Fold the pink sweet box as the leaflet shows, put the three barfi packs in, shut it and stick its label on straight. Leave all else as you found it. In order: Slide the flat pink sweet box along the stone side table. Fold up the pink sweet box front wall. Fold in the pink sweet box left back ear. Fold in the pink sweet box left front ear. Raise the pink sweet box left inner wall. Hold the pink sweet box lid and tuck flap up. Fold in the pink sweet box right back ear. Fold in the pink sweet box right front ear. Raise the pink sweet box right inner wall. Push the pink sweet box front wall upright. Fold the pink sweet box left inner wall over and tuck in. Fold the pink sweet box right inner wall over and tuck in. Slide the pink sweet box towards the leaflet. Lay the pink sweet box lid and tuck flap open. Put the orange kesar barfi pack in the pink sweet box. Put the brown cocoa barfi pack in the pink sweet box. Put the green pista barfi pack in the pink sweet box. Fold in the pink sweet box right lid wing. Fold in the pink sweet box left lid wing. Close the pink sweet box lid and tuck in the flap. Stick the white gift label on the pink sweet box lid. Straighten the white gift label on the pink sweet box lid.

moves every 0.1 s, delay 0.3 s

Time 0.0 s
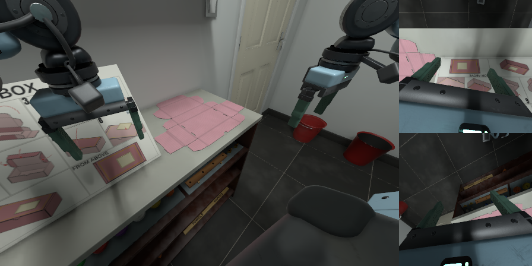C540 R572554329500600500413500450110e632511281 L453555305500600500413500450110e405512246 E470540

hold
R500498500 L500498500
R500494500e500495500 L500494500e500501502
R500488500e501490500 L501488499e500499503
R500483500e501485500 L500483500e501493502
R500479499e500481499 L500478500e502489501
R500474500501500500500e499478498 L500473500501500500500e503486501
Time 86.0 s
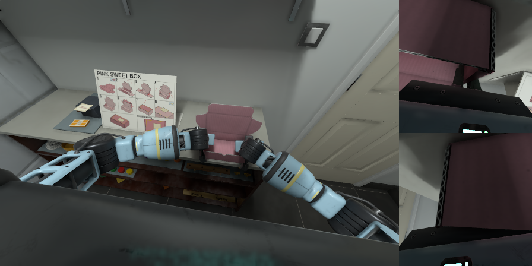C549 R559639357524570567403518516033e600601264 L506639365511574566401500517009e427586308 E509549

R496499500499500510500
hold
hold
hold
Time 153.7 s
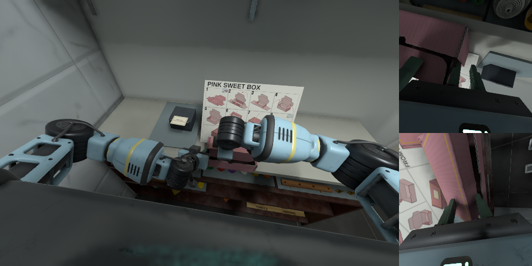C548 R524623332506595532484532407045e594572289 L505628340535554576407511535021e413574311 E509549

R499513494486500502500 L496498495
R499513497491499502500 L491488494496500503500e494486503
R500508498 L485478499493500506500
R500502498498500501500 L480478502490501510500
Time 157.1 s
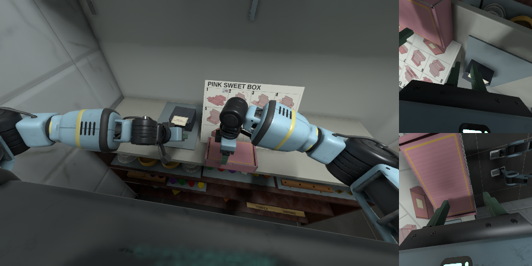C549 R528617331500600501483501401080e594568290 L480615350547572551412544518025e384556299 E509549

R514493511 L487500511495496488500
R509494508 L492499507497497492500
R510494507501500499500 L492500506497498492500e498492499
R510494507 L491500507497498492500
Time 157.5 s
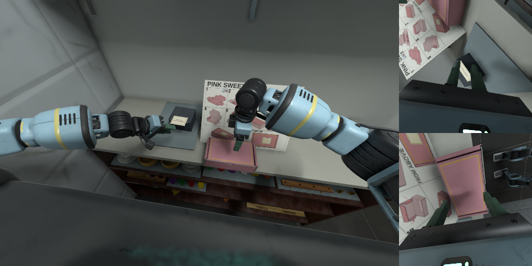C549 R538610339500600502484502401080e598563289 L469615358562562548429571501025e375555291 E509549

R509495507 L492499507496497492500
R509495507 L492500506496498493500
R508495506 L491500508497497493500
L491500508497497493500e497508495
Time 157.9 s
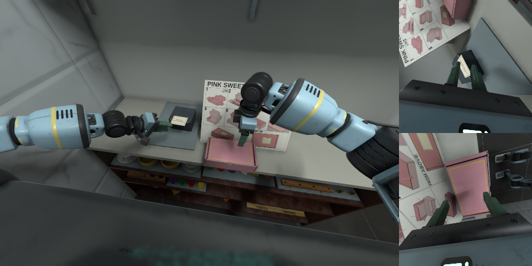C549 R542607342501600503484503401080e599561289 L465615361568556547439579494025e374551291 E509549

L492501506496498493500e495517491
L493499506496498492500
L493500505497498493500
L492500506497498493500
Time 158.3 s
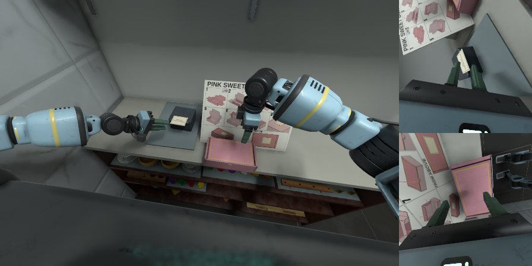C549 R544606344501600503484503401080e600560289 L462615364572552547448584487025e373553290 E509549

L492499506497498493500
L492500506497497493500
L493499506497497493500
L495500504498499495500
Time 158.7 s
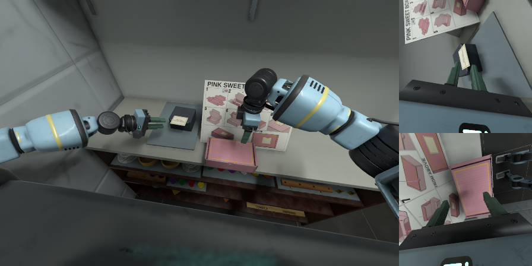C549 R544606344501600503484503401080e600560289 L458615367575546547457588481025e372562285 E509549

L498500502
hold
hold
hold
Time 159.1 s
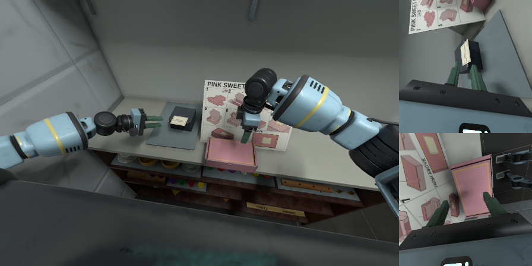C549 R544606344501600503484503401080e600560289 L456615369577542547464591478025e372566284 E509549

L505509503497498491500
L509518507494497483500
L509522508493497482500e519548494
L510516509494497484500e521542494
L512510508496498490500e518529498
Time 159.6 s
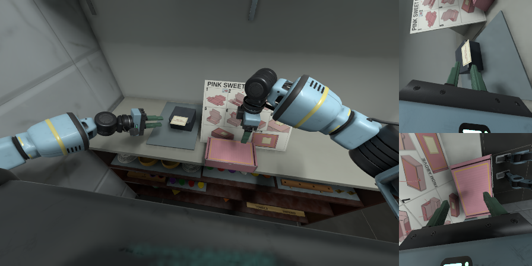C549 R544606344501600503484503401080e600560290 L458617370580537547472593474025e375574283 E509549

L513503508499499496500e515517503
L514501508500499499500e513511505
L513499508e512507506
L509500505e507504504
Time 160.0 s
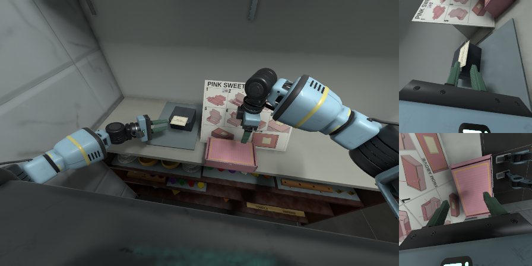C549 R544606343501600503484503401080e600560289 L463623373584525548491594467025e383588282 E509549

hold
hold
hold
hold
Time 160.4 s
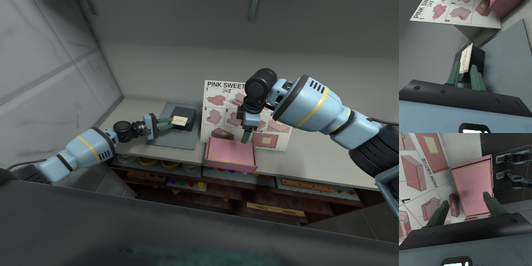C549 R544606344501600503484503401080e600560289 L467623376584524549492594467025e386590284 E509549

hold
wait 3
L500500500500500500475
hold
hold
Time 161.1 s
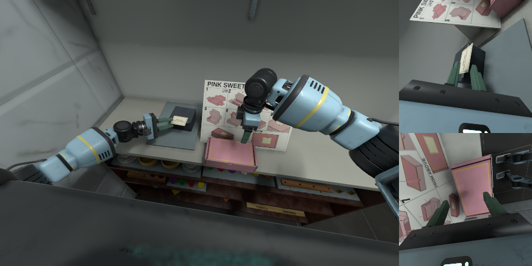C549 R544606344501600503484503401080e600560289 L467623376584524549492594467025e386590284 E509549

hold
L501499500493500501500
L502498500481501504500
L502497501472501506500
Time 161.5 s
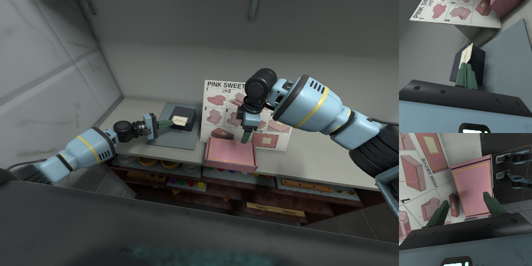C549 R544606344501600503484503401080e600560289 L467623376584524548492594467000e386590284 E509549

L502497501469501507500
L502497500470500506500
L502497500470500506500
R500500500 L502497500470501506500
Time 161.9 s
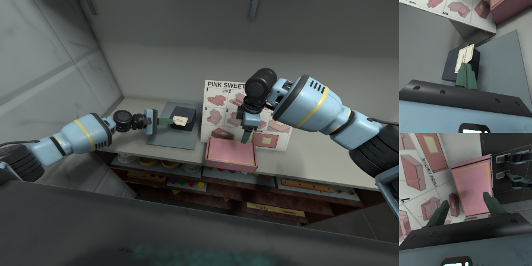C549 R544606344501600503484503401080e600560289 L467622377581548535484574435000e385573295 E509549

L503497501470501506500e532484527
L503496500472500505500
L503494500477500504500
L502488498486500501500
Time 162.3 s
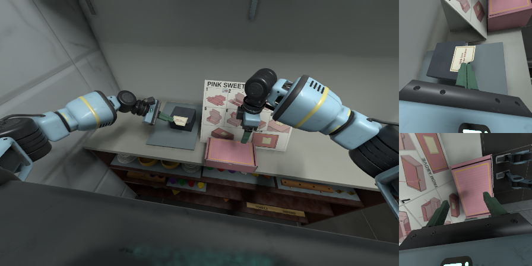C549 R544606344501600503484503401080e600560289 L467621378574567508478536409000e395563306 E509549

L501481497498500499500
L500479498504500497500
L499483498
hold
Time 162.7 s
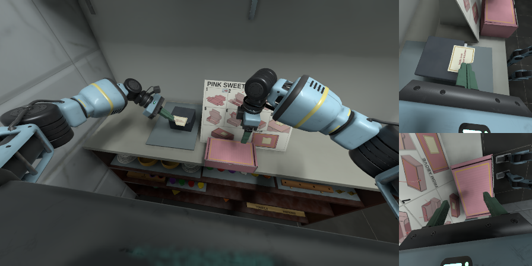C549 R544606343501600503484503401080e599560289 L467618377570571494477514404000e403560310 E509549

L501502500
hold
hold
hold
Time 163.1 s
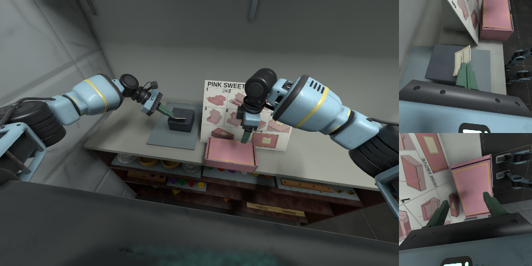C549 R544606344501600503484503401080e600560289 L467614378572570496477517404000e401559310 E509549

hold
hold
L499496499513500497500
L499491496525499494500e461500477
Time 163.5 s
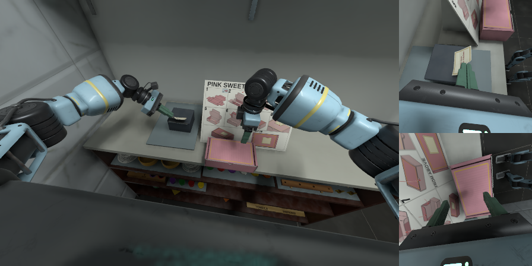C549 R544606344501600503484503401080e600560289 L467614378572569496477517404000e401559310 E509549

L500489492528499494500
L506492491527500494500
L516497488523500495500
L525501484518499496500
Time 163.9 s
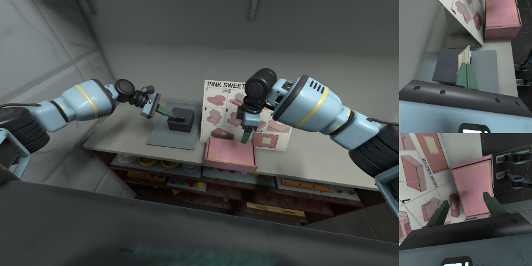C549 R544606344501600503484503401080e600560289 L468611376576563516480546414000e389560303 E509549

L534504478514499497500
L538507477511499498500e504495505
L530505482507499498500
L517502490504499499500
